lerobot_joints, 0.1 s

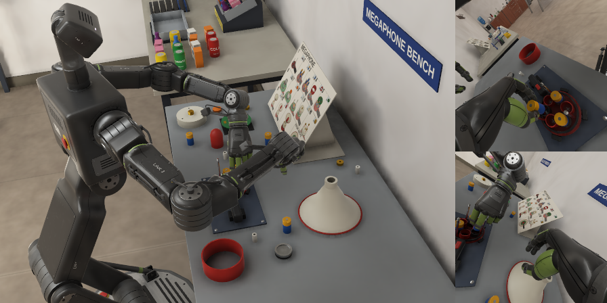R joints 15 86 -15 102 117 -51 -43, 449 -382 205, 15 15 -98, 70 69 21, 26, tips 16 26 125, 24 67 125, 6 67 126, -10 41 66, -21 39 60. L joints 75 -8 -87 62 107 -67 -60, 395 -191 103, -1 1 -100, 54 84 0, 18, tips 15 -29 124, 23 -63 125, 6 -62 125, -10 -43 56, -22 -42 51. Torso joints 455. Base. Camera -288 -1356 1163, 40 70 -59, 84 -54 -8
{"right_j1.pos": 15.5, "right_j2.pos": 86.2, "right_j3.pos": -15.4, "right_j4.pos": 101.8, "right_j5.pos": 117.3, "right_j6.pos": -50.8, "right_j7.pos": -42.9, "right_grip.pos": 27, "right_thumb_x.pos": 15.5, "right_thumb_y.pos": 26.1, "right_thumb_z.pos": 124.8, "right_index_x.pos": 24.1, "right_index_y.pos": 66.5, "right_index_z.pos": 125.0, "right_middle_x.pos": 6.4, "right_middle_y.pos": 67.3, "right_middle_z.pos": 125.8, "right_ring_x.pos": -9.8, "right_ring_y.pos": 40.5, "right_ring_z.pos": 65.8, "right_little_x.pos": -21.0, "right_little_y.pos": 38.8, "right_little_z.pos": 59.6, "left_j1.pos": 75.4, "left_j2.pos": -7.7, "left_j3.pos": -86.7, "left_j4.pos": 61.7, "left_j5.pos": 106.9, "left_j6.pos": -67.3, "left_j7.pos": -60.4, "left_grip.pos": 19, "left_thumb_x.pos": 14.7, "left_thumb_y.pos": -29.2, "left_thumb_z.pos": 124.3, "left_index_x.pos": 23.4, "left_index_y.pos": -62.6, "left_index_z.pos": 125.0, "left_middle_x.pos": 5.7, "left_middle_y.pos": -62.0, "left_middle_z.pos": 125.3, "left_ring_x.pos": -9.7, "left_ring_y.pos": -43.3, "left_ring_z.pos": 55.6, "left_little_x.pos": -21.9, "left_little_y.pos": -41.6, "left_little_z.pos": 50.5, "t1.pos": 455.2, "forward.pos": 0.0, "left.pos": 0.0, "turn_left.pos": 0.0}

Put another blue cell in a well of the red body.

{"right_j1.pos": 15.5, "right_j2.pos": 86.2, "right_j3.pos": -15.4, "right_j4.pos": 101.7, "right_j5.pos": 117.3, "right_j6.pos": -50.8, "right_j7.pos": -42.9, "right_grip.pos": 27, "right_thumb_x.pos": 15.4, "right_thumb_y.pos": 25.4, "right_thumb_z.pos": 124.8, "right_index_x.pos": 24.1, "right_index_y.pos": 66.5, "right_index_z.pos": 125.0, "right_middle_x.pos": 6.4, "right_middle_y.pos": 67.4, "right_middle_z.pos": 125.8, "right_ring_x.pos": -9.9, "right_ring_y.pos": 40.3, "right_ring_z.pos": 65.3, "right_little_x.pos": -20.7, "right_little_y.pos": 38.7, "right_little_z.pos": 59.7, "left_j1.pos": 75.0, "left_j2.pos": -7.5, "left_j3.pos": -87.0, "left_j4.pos": 61.8, "left_j5.pos": 106.6, "left_j6.pos": -66.9, "left_j7.pos": -60.6, "left_grip.pos": 4, "left_thumb_x.pos": 16.0, "left_thumb_y.pos": -46.0, "left_thumb_z.pos": 119.3, "left_index_x.pos": 22.1, "left_index_y.pos": -53.9, "left_index_z.pos": 122.3, "left_middle_x.pos": 5.5, "left_middle_y.pos": -53.4, "left_middle_z.pos": 121.7, "left_ring_x.pos": -9.8, "left_ring_y.pos": -43.5, "left_ring_z.pos": 55.5, "left_little_x.pos": -21.3, "left_little_y.pos": -40.8, "left_little_z.pos": 51.1, "t1.pos": 454.8, "forward.pos": 0.0, "left.pos": 0.0, "turn_left.pos": 0.0}
